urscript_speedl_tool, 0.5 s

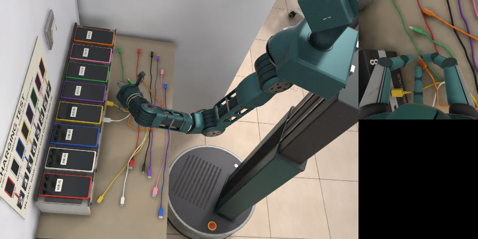R -14 1190 739, -13 83 54, 60 50 -63, 28, tips 0 -22 152, 19 11 153, -19 11 152. Base. Camera 1228, 15 87 47, 99 -17 0

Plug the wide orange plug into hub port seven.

speedl(in_tool([-0.006, 0.016, 0.007, 0.00, 0.00, 0.00]), a=5)
rq_move(207)
set_thumb([0.000, 0.000, 0.000])
set_index([0.000, 0.000, 0.000])
set_middle([0.000, 0.000, 0.000])
set_base([0.000, 0.000, 0.000])
